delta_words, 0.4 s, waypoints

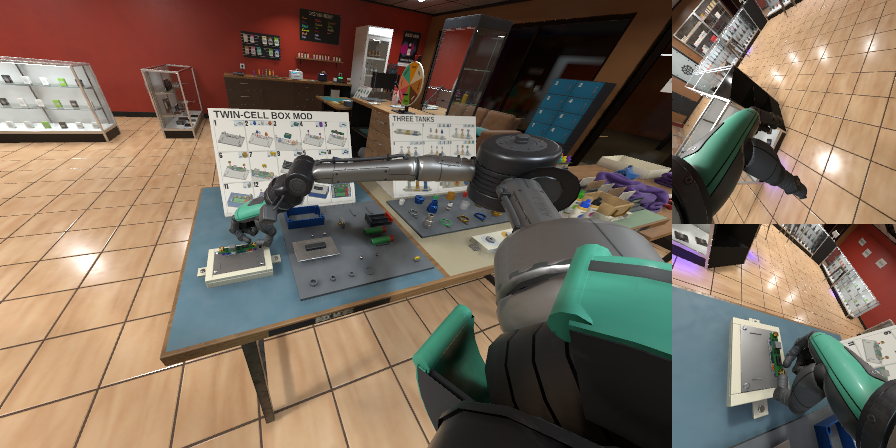R -160 363 398, -4 100 4, -98 -5 21, 3, tips 17 33 107, 18 60 108, 7 44 74, -10 40 66, -21 39 60. L -543 102 -3, 0 100 0, 95 0 -31, 96, tips 15 12 123, 21 -106 124, 4 -106 125, -13 -107 122, -28 -104 102. Base. Head -40 30. Camera 400, 5 59 81, 100 -9 0

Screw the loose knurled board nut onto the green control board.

R right 0 close 3t500503498i500496498m500500499r500500500l500500500 L left 1 E503501
